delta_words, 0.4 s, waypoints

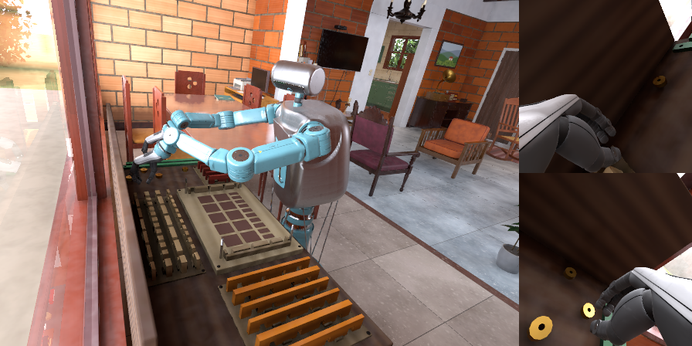R -434 530 1247, -9 100 -2, -98 -9 -19, 17, tips 15 31 124, 24 63 126, 6 62 125. L -386 530 1010, -8 100 -2, 98 8 19, 17, tips 15 -31 124, 24 -63 126, 6 -63 125. Base. Camera 586, 5 40 92, 99 -13 0

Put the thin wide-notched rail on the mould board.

R right 1 up 1 near 3 tipaway 0 open 1t500500500i500500500m500500500 L right 1 near 4 tipaway 0 open 1t500500500i500500500m501500500 B484592601
